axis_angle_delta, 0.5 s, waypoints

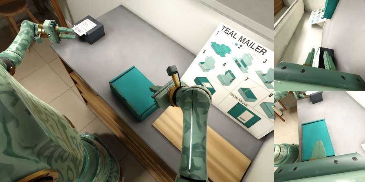R 456 -106 137, 7 72 -69, 100 -7 3, 0. L 415 419 79, 68 -74 -4, -3 4 -100, 30. Base. Camera 180 -262 675, 36 31 -88, 71 -70 4

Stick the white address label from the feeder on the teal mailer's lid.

right position: 0.1 0.0 -0.1
left position: 2.5 0.2 -0.4; rotation: 0.66 0.51 0.55 0.2
